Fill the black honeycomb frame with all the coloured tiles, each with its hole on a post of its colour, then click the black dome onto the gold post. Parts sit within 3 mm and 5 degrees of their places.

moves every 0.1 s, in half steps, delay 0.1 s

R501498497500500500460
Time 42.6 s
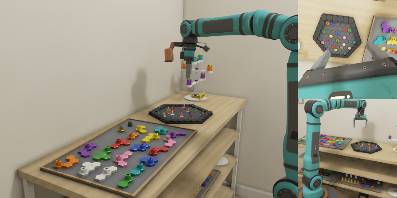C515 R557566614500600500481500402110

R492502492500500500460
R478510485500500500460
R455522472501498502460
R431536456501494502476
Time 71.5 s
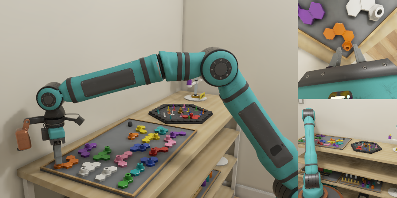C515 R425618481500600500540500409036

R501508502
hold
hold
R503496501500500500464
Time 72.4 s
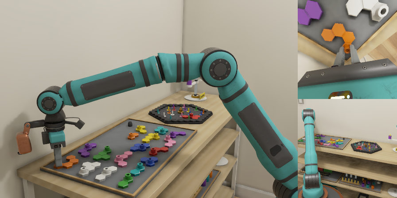C515 R425620481500600500540500409017

R503480501
R503464501
R501450502
R501446502
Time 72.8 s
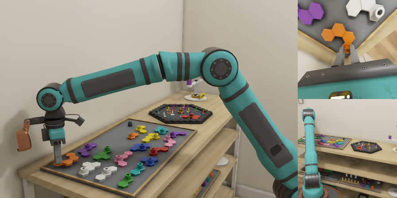C515 R425616481500600500540500409017

R503452501
R503468501
hold
hold
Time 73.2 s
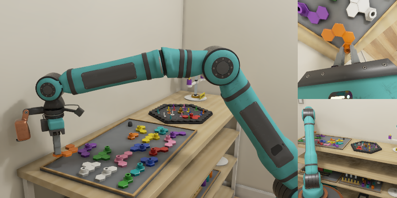C515 R426609481500600500540500409017

hold
R511490515
R525484533501502502500
R543480560501506502500
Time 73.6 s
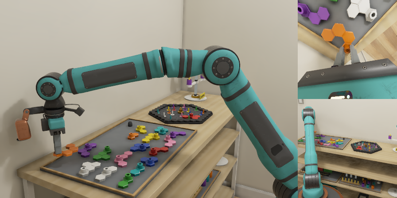C515 R426608483500600500540500409017

R559480581500512500500
R569482594500520500500
R573484601500526500500
R572488600500534500500
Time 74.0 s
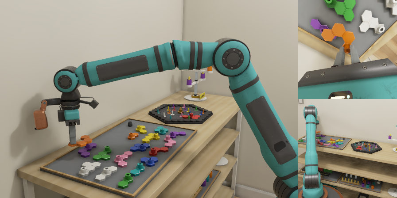C515 R437605498500600500531500405017

R568492597500540500500
R566492591502542499500
R563492588502542499500
R562492587502542499500
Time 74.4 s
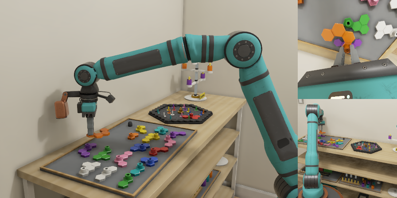C515 R450604516500600500506500400017

R563494588500542500500
R564496588500542500500
R563494588500542500500
R562496587502542499500
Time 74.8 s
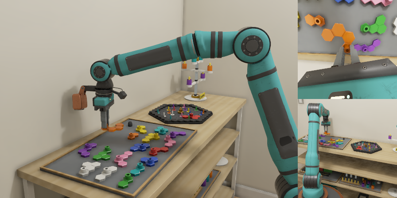C515 R462604533499600500478499403017

R562496587502542499500
R562496587502542499500
R563496588502542499500
R563496588502542499500
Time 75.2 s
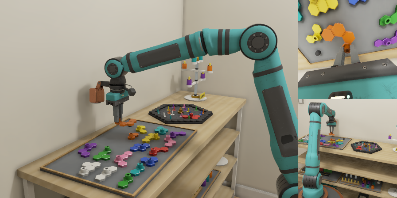C515 R474603550500600500451500413017

R562496587500542500500
R562498587500542500500
R562498587502542499500
R562496587502542499500
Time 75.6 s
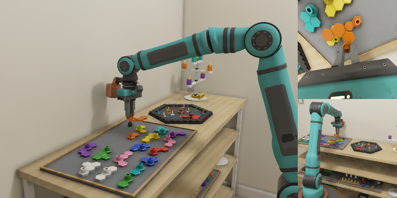C515 R485603566500600500429499430017

R561496585502542499500
R561498585500542500500
R561498585502542499500
R562498587502542499500
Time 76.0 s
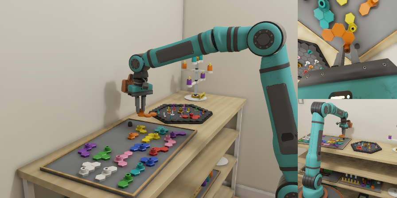C515 R497603583499600500412499453017

R562498587502540499500
R562500587500540500500
R562500587500542500500
R562500587502542499500
